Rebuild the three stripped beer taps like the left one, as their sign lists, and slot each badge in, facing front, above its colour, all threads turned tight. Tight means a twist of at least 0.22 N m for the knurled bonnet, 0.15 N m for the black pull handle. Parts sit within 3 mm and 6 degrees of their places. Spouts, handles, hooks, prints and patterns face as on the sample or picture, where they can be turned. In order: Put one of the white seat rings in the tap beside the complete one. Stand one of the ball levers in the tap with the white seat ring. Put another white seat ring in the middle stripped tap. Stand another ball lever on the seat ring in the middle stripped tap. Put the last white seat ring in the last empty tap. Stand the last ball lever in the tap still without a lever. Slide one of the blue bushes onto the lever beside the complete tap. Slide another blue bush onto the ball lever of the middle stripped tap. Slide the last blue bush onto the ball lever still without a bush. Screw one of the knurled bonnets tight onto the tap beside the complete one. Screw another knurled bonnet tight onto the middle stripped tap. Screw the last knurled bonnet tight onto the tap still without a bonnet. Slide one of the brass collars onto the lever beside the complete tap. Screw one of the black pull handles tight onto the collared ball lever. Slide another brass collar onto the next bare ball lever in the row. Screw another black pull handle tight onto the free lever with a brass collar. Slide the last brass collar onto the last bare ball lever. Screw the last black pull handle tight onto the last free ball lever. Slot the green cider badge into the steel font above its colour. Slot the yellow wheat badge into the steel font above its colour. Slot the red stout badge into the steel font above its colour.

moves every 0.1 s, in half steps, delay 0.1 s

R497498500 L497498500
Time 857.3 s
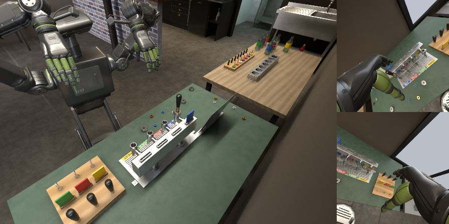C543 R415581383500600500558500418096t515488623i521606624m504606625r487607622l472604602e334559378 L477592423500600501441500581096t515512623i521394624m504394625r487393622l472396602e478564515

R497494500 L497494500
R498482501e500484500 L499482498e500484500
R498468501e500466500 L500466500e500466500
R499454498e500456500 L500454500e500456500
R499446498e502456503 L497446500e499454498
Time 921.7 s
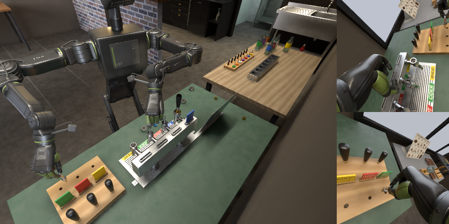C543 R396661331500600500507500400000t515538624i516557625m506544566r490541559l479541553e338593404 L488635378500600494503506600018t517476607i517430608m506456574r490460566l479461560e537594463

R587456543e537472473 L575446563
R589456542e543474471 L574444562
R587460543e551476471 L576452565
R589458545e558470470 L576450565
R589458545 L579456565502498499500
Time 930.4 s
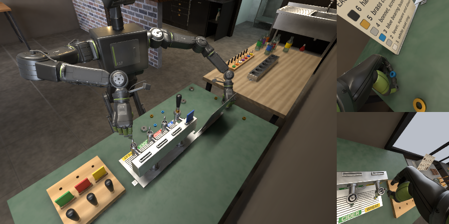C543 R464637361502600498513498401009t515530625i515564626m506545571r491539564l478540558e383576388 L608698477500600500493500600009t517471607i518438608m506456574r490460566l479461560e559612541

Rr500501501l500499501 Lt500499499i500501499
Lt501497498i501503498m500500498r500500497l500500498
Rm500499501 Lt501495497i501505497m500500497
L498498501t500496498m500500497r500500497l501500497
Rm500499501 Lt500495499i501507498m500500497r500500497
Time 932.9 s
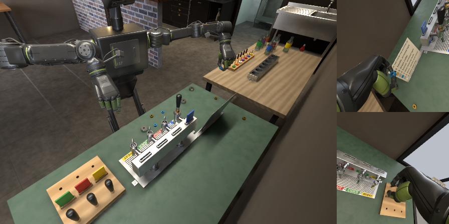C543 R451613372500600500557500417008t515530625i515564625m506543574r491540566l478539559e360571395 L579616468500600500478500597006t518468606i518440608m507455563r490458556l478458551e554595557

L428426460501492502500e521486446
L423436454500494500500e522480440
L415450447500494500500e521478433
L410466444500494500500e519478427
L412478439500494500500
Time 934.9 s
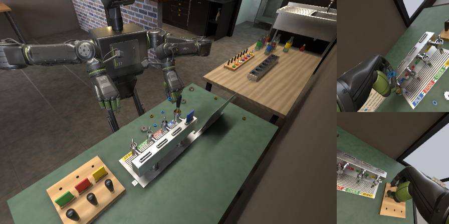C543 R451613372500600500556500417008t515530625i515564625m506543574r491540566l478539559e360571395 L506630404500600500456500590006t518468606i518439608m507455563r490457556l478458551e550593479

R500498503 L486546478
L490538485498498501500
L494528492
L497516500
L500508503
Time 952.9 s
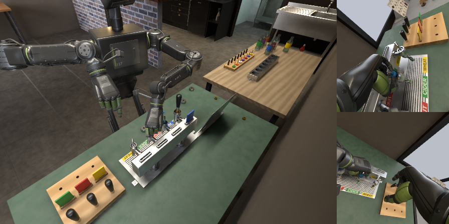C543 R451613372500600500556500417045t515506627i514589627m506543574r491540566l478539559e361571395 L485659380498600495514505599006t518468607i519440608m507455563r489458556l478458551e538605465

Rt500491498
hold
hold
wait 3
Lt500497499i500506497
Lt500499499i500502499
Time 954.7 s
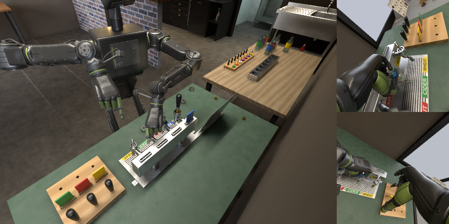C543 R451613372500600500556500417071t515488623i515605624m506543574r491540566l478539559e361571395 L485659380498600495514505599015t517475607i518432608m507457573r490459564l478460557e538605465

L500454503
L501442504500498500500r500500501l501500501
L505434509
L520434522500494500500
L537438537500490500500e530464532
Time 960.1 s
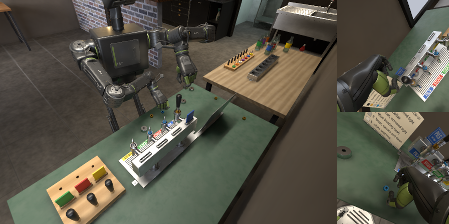C543 R496688455500600500572500430017t517524606i517570608m506543574r491540566l478539559e439626409 L521613415500600500459500591015t517474606i518432608m507457574r490459566l479461559e557580497

R500538500e476550511
R499532498t500505500i500495500e477546513
R497524500e480536510
R498516501t501504500i501495500e486524508
Ri501495500
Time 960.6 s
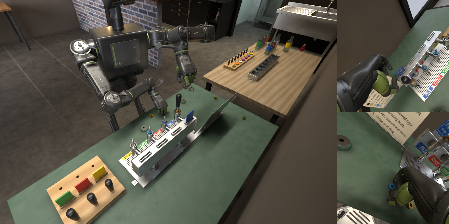C543 R497698455499600500572500430012t517528606i517566608m506543574r491540566l478539559e433639412 L521614415500600500459500591015t517474606i518432608m507457574r490459566l479461559e557580497

Ri500495500
Rt500502500i500495500
Rt500503500i501495500
Rt500500499i500499499
Rt500502498i500497498m500500499r499500499l501500499
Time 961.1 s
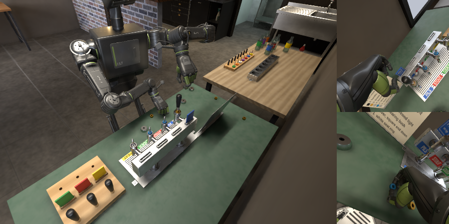C543 R497698455500600500572500430007t518530607i518561608m506543574r491540566l478539559e432640412 L521614415500600500459500591015t517474606i518432608m507457574r490459566l479461559e557580497

Rt500505498i500495497m500500497r500500497l501500497
Rt500505498i501495497r500500497
Rt500506498i501493497m500500497r500500497l501500497
Rm500500497r500500497
R497496500m500500497r500500497l500500498
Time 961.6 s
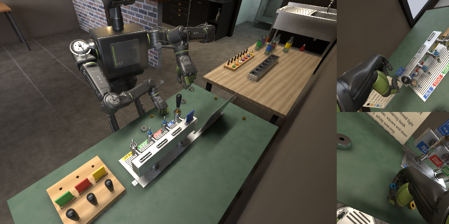C543 R497698455500600500572500430005t518532606i518561608m506543571r490540562l479539556e432640412 L521614415500600500459500591015t517474606i518432608m507457574r490459566l479461559e557580497

R496480498m500500497r500500497l500500498e493504498
R494458492
R489440476m500500497r500501497l500501498e503452465
R484428460e501424449
R478422446
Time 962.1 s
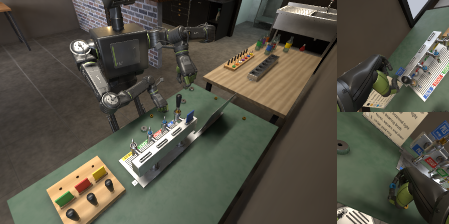C543 R496691453500600500572500430005t518532606i518561608m506543566r491540558l479540553e432636409 L521614415500600500459500591015t517474606i518432608m507457574r490459566l479461559e557580497

R477420439t500504498m500501498r499501499l500501499
R475422436
R475422436
R475424433m500501499r500502499
R475426433
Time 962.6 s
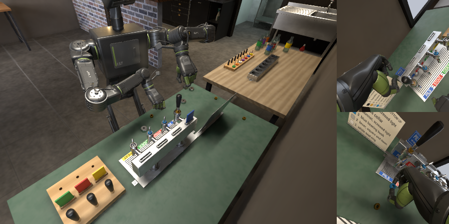C543 R490669436500600500571500430006t518532606i518561608m506544563r490541557l478541551e422619395 L521614415500600500459500591015t517474606i518432608m507457574r490459566l479461559e557580497

R474428431
R474430429
R472434425
R471440421
R470446417e425480488
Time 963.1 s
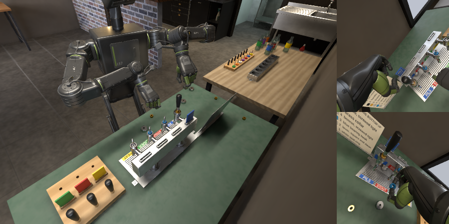C543 R483650416500600501571501430006t518532606i518561608m506545563r490543556l478541551e405605386 L521614415500600500459500591015t517474606i518432608m507457574r490459566l479461559e557580497

R468452413e427496494
R468462411
R468472408497500500500
R467482406
R467490406
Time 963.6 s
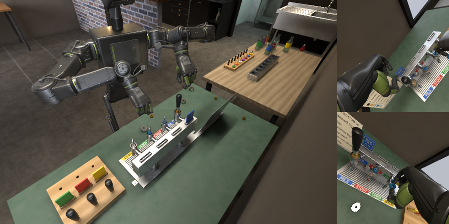C543 R474639389500600500572500430006t518532606i518561608m506545563r490543556l478541551e382600385 L521613415500600500459500591015t517474606i518432608m507457574r490459566l479461559e557580497

R468498411
R471502418
R476506430
R478510443
R483512455
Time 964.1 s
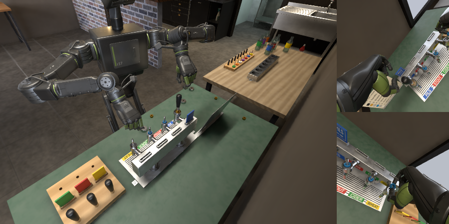C543 R467639368500600500572501430006t518532606i518561608m506545563r490543556l478541551e373601387 L521613414500600500459500591015t517474606i518432608m507457574r490459566l479461559e557580497

R487514467
R494514482
R497512492
R499506498
hold
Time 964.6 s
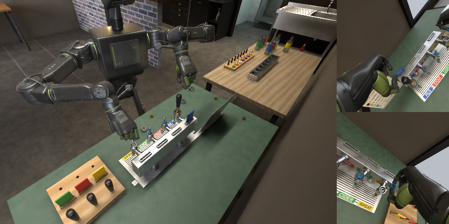C543 R464643360499600500572501430006t518532606i518561608m506545563r490543556l478541551e371603387 L521613414500600500459500591015t517474606i518432608m507457574r490459566l479461559e557580497

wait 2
R500498503
R501498504
R502498506
R501498504
hold
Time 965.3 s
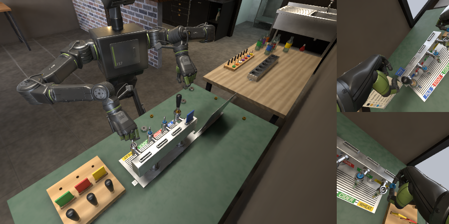C543 R464644360500600500571500430006t518532606i518561608m506545563r490543556l478541551e371603387 L521613414500600500459500591015t517474606i518432608m507457574r490459566l479461559e557580497

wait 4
R500500503
R500504503500500497500
R500508503499500496500
R498508501498500497500i502492496
R498510501498500497500
R498510501498500497500
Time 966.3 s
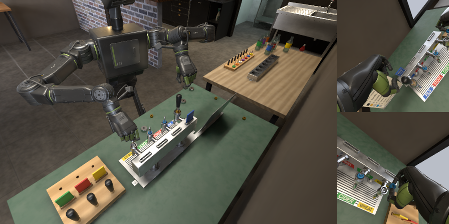C543 R464645360502600499572498430006t518532606i518561608m506545563r490543556l478541551e370604388 L521613414500600500459500591015t517474606i518432608m507457574r490459566l479461559e557580497

R498510501
R500508503
R500508503
R500510503
R500510503
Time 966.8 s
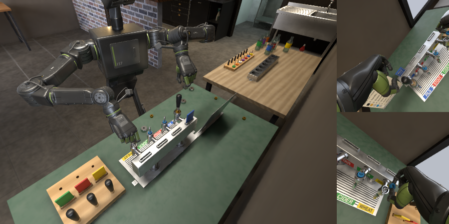C543 R464649360503600498572497430006t518532606i519561608m506545563r490543556l478541551e369606388 L521613414500600500459500591015t517474606i518432608m507457574r490459566l479461559e557580497

R501508502
R501508502
R500510503
R498510501
R498508501
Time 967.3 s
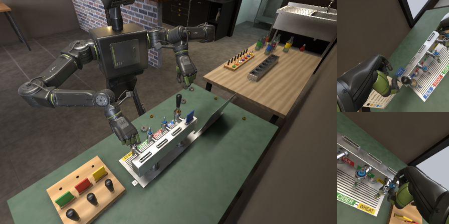C543 R464652360503600498571497430006t518532606i519561608m506545563r490543556l478541551e369607388 L521613414500600500459500591015t517474606i518432608m507457574r490459566l479461559e557580497

R498508501
R500510503
R500510503
R500508503
R500508503
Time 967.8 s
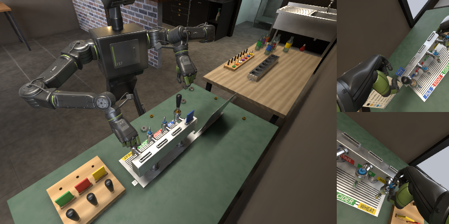C543 R464655360503600498572497430006t518532606i519561608m506545563r490543556l478541551e369608388 L521613414500600500459500591015t517474606i518432608m507457574r490459566l479461559e557580497

R500510503
R498510501
R498508501
R500504503
R500500503
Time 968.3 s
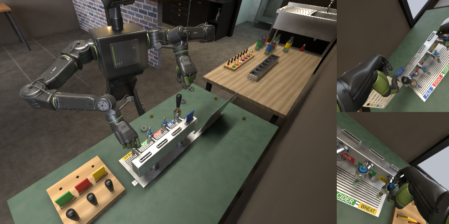C543 R464658360503600498572497430006t518532606i519561608m506545563r490543556l478541551e369610389 L521613414500600500459500591015t517474606i518432608m507457574r490459566l479461559e557580497

Rt501504499i501492495
hold
Rt501503499i501493496
Rt499502499i500497499
Rt499500499i500501500
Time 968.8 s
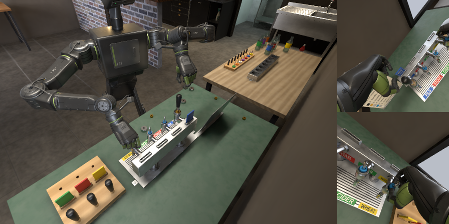C543 R464658360503600498572497430006t519532607i519560608m506545563r490543556l478541551e369610389 L521613414500600500459500591015t517474606i518432608m507457574r490459566l479461559e557580497

Rt499497501i500503500
Rt499495501i500505500
Rt499493500i499507500m500499504r500498504l500499502
Rt499497500i499505500m500498507r500499503l500498505
Rt499499499m500498507r500498507
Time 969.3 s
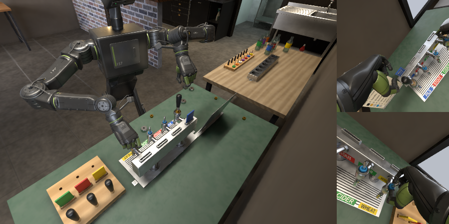C543 R464658360503600498572497430014t518527607i518566608m506545563r490542557l478541552e369610389 L521613414500600500459500591015t517474606i518432608m507457574r490459566l479461559e557580497

Rm500500506
Ri500499500m500500505r500500504l501500502
R498496501r500500502
R498478501r500500502l500500502
R500456503l500500502
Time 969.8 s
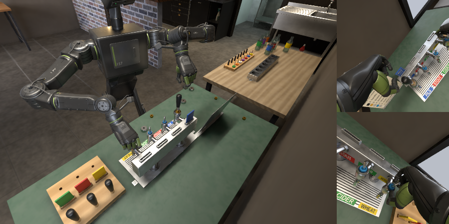C543 R464658360503600498572497430015t517526606i517568608m506543574r490541564l479539557e369609388 L521613414500600500459500591015t517474606i518432608m507457574r490459566l479461559e557580497

R500434503
R500418503r500500501
R500418503
R500430503
R498448501
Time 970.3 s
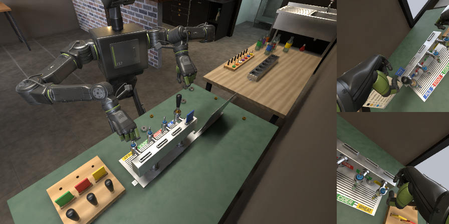C543 R464641360503600498571497430015t517526606i517568608m506543574r490541566l478539559e370603388 L521613415500600500459500591015t517474606i518432608m507457574r490459566l479461559e557580497

R498466501
R500482503
R500492503
hold
hold
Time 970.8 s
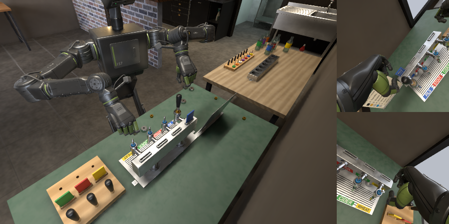C543 R464633360503600498571497430015t517526606i517568608m506543574r490541566l478539559e370600387 L521613414500600500459500591015t517474606i518432608m507457574r490459566l479461559e557580497

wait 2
B500499501
B500493507
B500483516
B500472526
R490500497500500500500 B500463534
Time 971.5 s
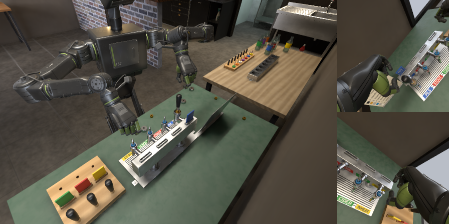C543 R466633359503600498574497433015t517526606i517568608m506543574r490541566l478539559e370600384 L521614416499600500456500590015t517474606i518432608m507457574r490459566l479461559e554580498

B501456541
B502450546
L501498502 B502445551
B502442555
B502440556
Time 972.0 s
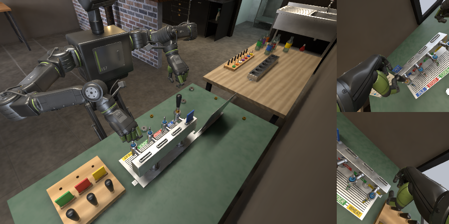C543 R467633351503600499584497446015t517526606i517568608m506543574r490541566l478539559e370600361 L512613416500600500441500581015t517474606i518432608m507457574r490459566l479461559e533580503

B502441555
B502443553
B502447550
B501453544
B501460538
